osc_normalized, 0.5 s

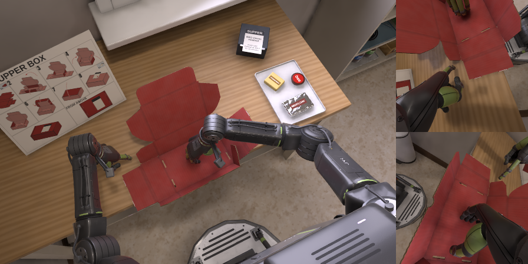R 445 -17 812, -9 -39 -92, 20 90 -40, 68, tips 15 3 125, 21 84 126, 4 88 125, -12 92 122, -28 92 108. L 532 328 842, -18 47 -86, -30 81 51, 0, tips 31 -83 87, 27 -143 97, 5 -40 64, -10 -38 58, -14 -29 82. Base. Camera 148 166 1885, 34 -17 -92, -42 -91 1

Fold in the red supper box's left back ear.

[0.000, 0.000, 0.000, -0.007, 0.000, 0.006, -0.74, 0.000, 0.000, 0.000, -0.001, 0.058, -0.013, -0.001, 0.029, 0.000, 0.000, 0.000, 0.000, 0.000, 0.000, 0.000, 0.017, -0.034, -0.015, 0.000, -0.001, -0.014, 1.00, 0.000, 0.000, 0.000, 0.000, 0.000, 0.000, 0.000, 0.000, 0.000, 0.000, 0.000, 0.000, -0.013, 0.001, -0.039, 0.000, 0.000, 0.000]
